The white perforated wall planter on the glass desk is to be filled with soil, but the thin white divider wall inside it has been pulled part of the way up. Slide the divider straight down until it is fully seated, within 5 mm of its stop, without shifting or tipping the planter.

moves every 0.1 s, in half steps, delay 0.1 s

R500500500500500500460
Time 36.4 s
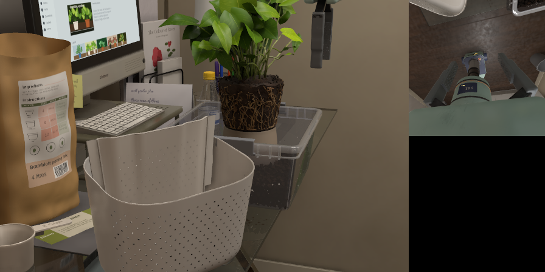C516 R545542494500600500531500595080e608428448

R486502498500504500460
R463504495500508500460
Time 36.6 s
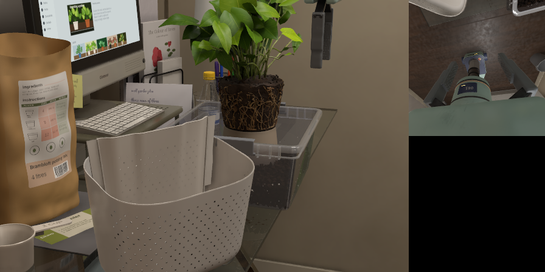C516 R545542494500600500531500595080e608428448

R428510492500516500460
R394516490500522500460
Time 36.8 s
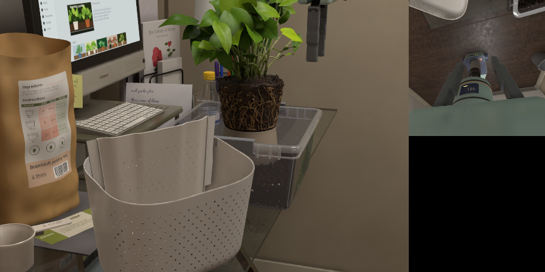C516 R542542493500600500534500594040e607429449

R371522487500528500466
R361524485500532500500
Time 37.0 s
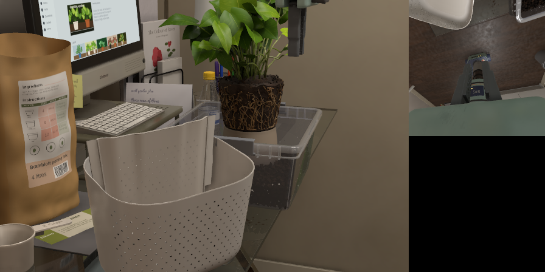C516 R532544493500600500540500591005e601432450

R361530485500532500500
R361534485501532502500
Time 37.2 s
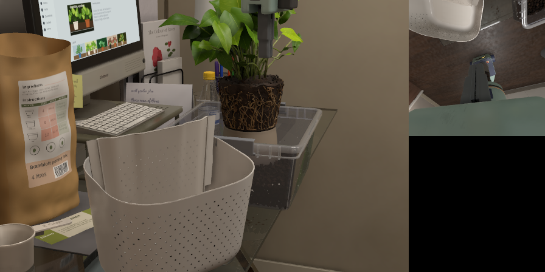C516 R520546491501600500549500587000e593437451

R362542487501532502500
R365550485501532502500
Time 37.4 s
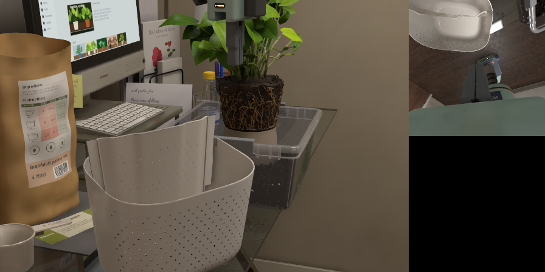C516 R508549490501600500557500582000e584443452

R377558487501530502500
R394568490501528502500
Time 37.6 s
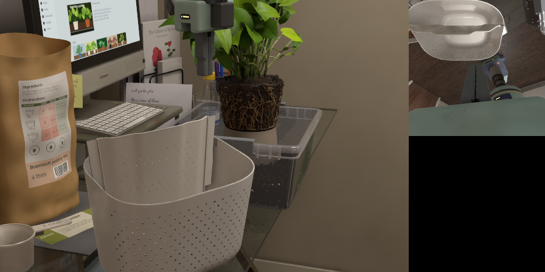C516 R497553489501600500564500576000e576451452

R420568493501524502500
R448564498501520502500
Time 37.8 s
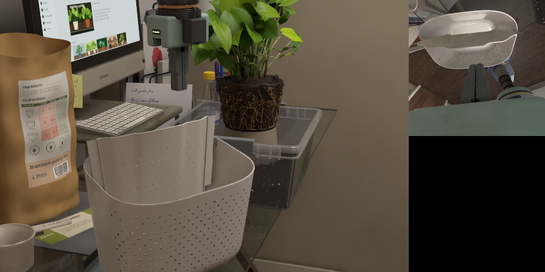C516 R488559488501600500570500571000e568459452

R472550497501514502500
R488534499
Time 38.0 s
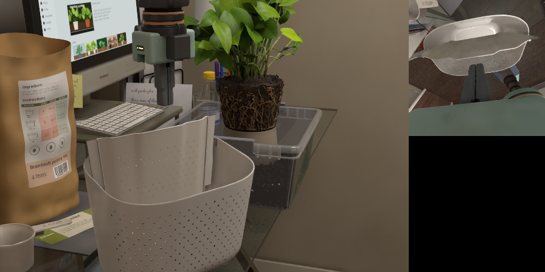C516 R484563488501600500574500568000e563466452

R497518499
hold
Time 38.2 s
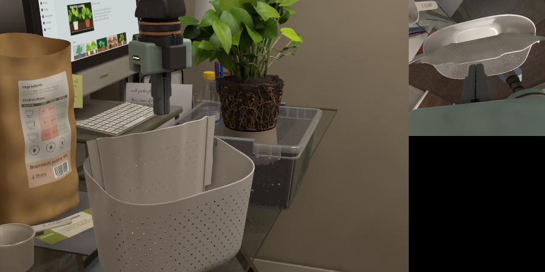C516 R483568488500600500576500565000e562468452

hold
hold
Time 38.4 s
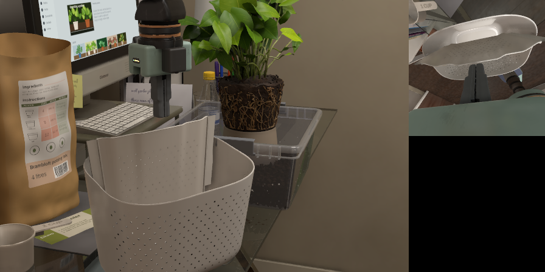C516 R483568488500600500576500565000e561469452

hold
hold
R501498502
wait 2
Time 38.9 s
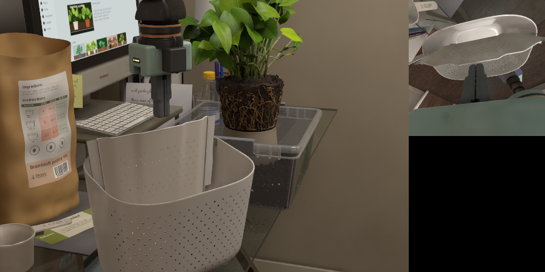C516 R483568488500600500576500565000e561469452

hold
R502500499
R502508499
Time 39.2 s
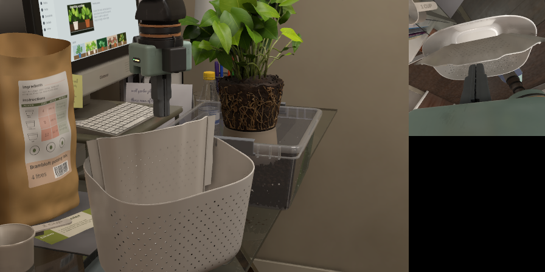C516 R483568488500600500576500565000e561469452

R504518500
R504528500
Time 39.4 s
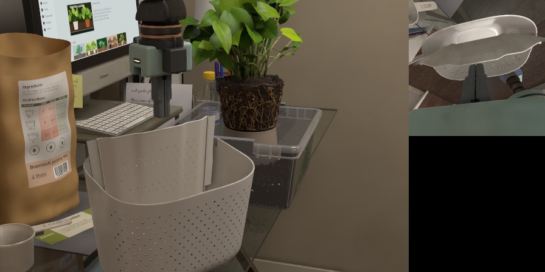C516 R483569488500600500576500565000e561469452

R504534500
R502538499
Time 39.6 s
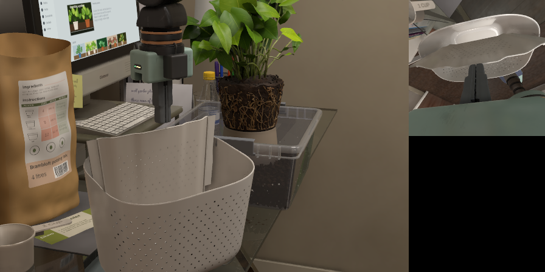C516 R483571488500600500576500565000e561469453

R500542500
R500548500
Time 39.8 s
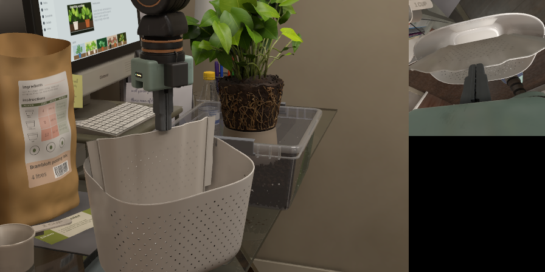C516 R483574488500600500576500565000e560471453

R500556500
R500560500
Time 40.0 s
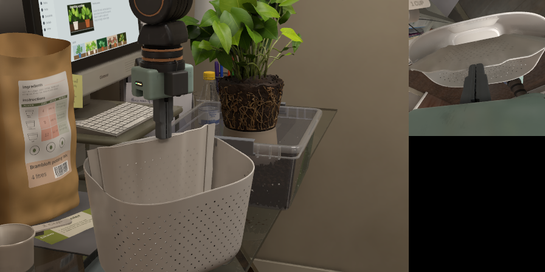C516 R483578488500600500576500565000e559472453

R502562499
R500560500500502500500
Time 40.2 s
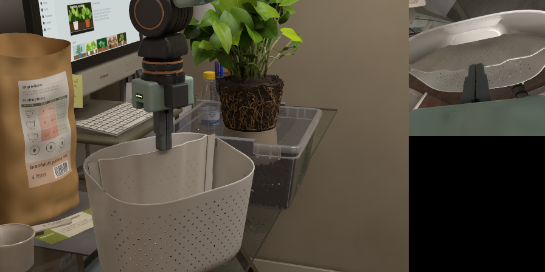C516 R483583488500600500576500565000e558475454

R500556500
R500546500
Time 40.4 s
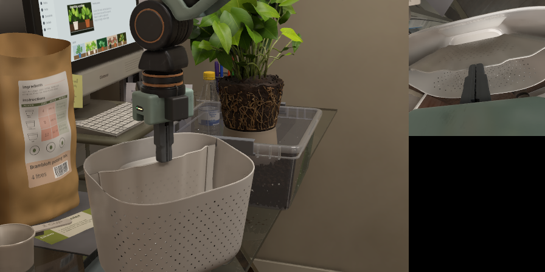C516 R483588488500600500576500565000e557477454

R500538500
R500528500
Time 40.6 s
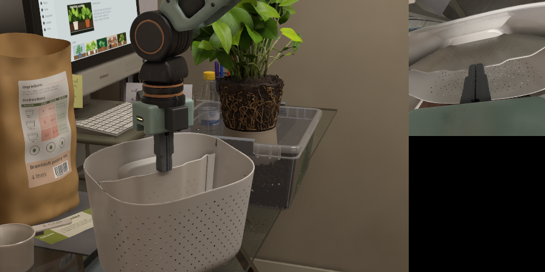C516 R483591488500600500576500565000e556480454

R500520500
hold
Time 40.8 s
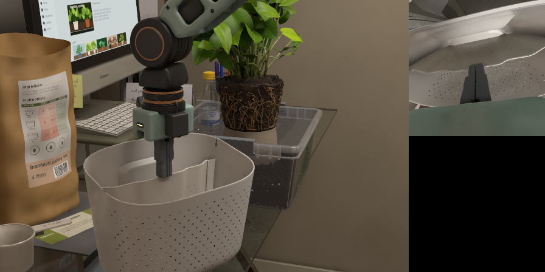C516 R483593488500600500576500565000e556481455

R500510500
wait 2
R500492500
R500468500
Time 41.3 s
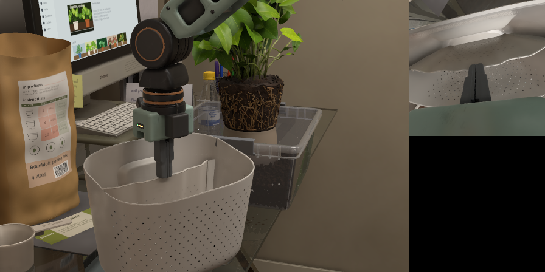C516 R483593488500600500576500565000e555482455

R500432500
R502400499500500500540
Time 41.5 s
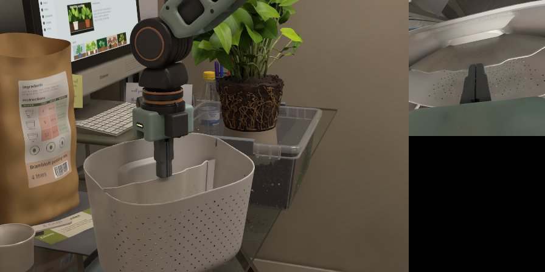C516 R483593488500600500576500565000e556481455

R502380499500500500540
R502374499500500500540
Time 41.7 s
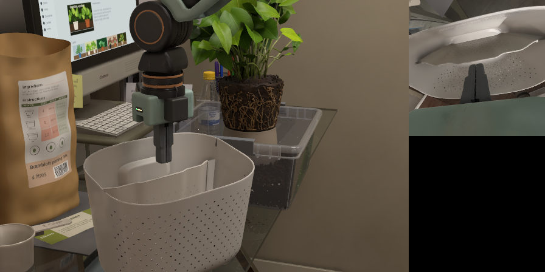C516 R483585488500600500576500565000e558476454

R500378500500500500540
R500388500500500500540
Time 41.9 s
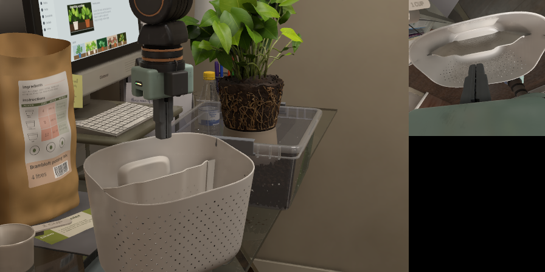C516 R483577488500600500576500565000e560471453

R500410500499500498540
R502432499499500498538
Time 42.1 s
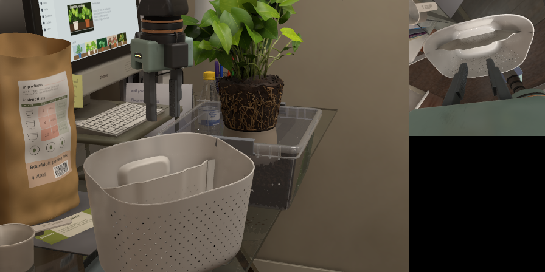C516 R483566488499600500576500565034e563466452

R502458499
hold
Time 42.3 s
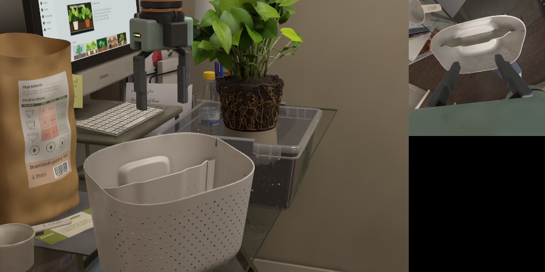C516 R483559488500600500576500565068e564464451

hold
hold
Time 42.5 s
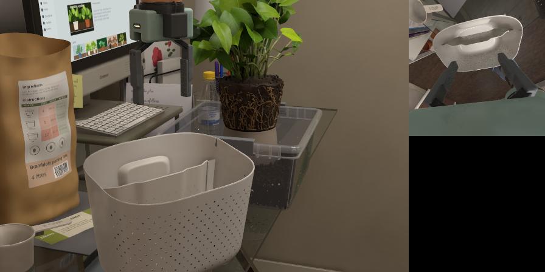C516 R483555488500600500576500565080e565463451

hold
hold
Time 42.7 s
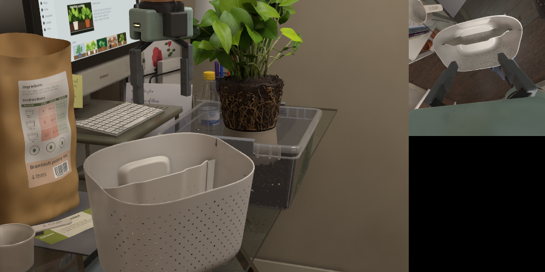C516 R483555488500600500576500565080e565463451

hold
hold
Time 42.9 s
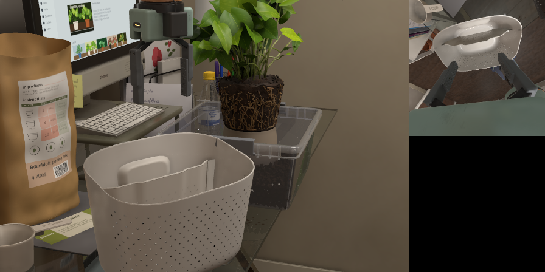C516 R483555488500600500576500565080e565463451

hold
hold
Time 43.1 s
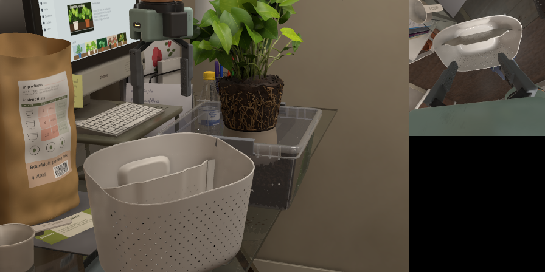C516 R483555488500600500576500565080e565463451

hold
hold
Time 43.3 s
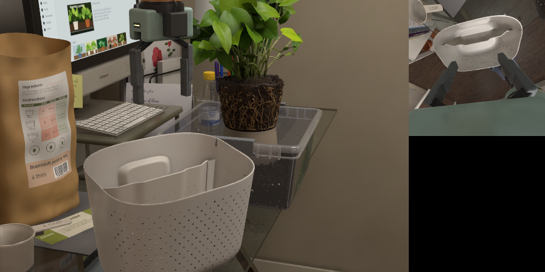C516 R483555488500600500576500565080e565463451

done
